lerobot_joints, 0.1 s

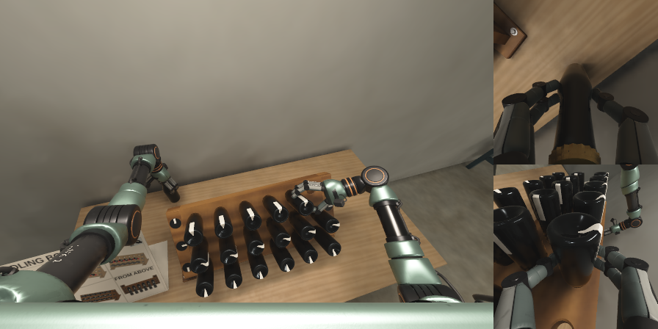R joints 5 27 93 89 -96 -52, 427 -184 277, -6 88 -48, 50 44 74, 48, tips 0 -32 145, 12 32 147, -12 33 147. L joints 38 13 41 11 -80 -130, 588 371 112, 0 0 -100, 50 87 1, 45, tips 0 31 145, 12 -32 147, -12 -30 147. Torso joints 867. Base. Head 0 52. Camera 127 -1 862, 62 0 -78, 0 -100 0
{"right_j1.pos": 4.9, "right_j2.pos": 26.9, "right_j3.pos": 93.1, "right_j4.pos": 89.1, "right_j5.pos": -96.0, "right_j6.pos": -52.4, "right_grip.pos": 38, "right_thumb_x.pos": 0.0, "right_thumb_y.pos": -32.3, "right_thumb_z.pos": 145.1, "right_index_x.pos": 11.5, "right_index_y.pos": 31.9, "right_index_z.pos": 147.0, "right_middle_x.pos": -11.5, "right_middle_y.pos": 32.8, "right_middle_z.pos": 146.7, "left_j1.pos": 37.9, "left_j2.pos": 13.4, "left_j3.pos": 41.4, "left_j4.pos": 10.5, "left_j5.pos": -79.9, "left_j6.pos": -129.9, "left_grip.pos": 36, "left_thumb_x.pos": 0.0, "left_thumb_y.pos": 30.9, "left_thumb_z.pos": 145.4, "left_index_x.pos": 11.5, "left_index_y.pos": -31.8, "left_index_z.pos": 146.6, "left_middle_x.pos": -11.5, "left_middle_y.pos": -30.5, "left_middle_z.pos": 146.6, "t1.pos": 866.9, "forward.pos": 0.0, "left.pos": 0.0, "turn_left.pos": 0.0, "pan.pos": 0.0, "tilt.pos": 51.5}

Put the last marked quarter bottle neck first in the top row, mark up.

{"right_j1.pos": 5.1, "right_j2.pos": 28.9, "right_j3.pos": 92.7, "right_j4.pos": 90.9, "right_j5.pos": -95.7, "right_j6.pos": -52.5, "right_grip.pos": 40, "right_thumb_x.pos": 0.0, "right_thumb_y.pos": -34.3, "right_thumb_z.pos": 145.1, "right_index_x.pos": 11.5, "right_index_y.pos": 33.9, "right_index_z.pos": 147.0, "right_middle_x.pos": -11.5, "right_middle_y.pos": 34.8, "right_middle_z.pos": 146.7, "left_j1.pos": 36.9, "left_j2.pos": 13.7, "left_j3.pos": 45.2, "left_j4.pos": 10.8, "left_j5.pos": -82.7, "left_j6.pos": -129.4, "left_grip.pos": 23, "left_thumb_x.pos": 0.0, "left_thumb_y.pos": -0.1, "left_thumb_z.pos": 132.4, "left_index_x.pos": 11.5, "left_index_y.pos": -6.4, "left_index_z.pos": 138.9, "left_middle_x.pos": -11.5, "left_middle_y.pos": -7.0, "left_middle_z.pos": 139.0, "t1.pos": 866.8, "forward.pos": 0.1, "left.pos": 0.0, "turn_left.pos": 0.0, "pan.pos": -0.1, "tilt.pos": 51.6}
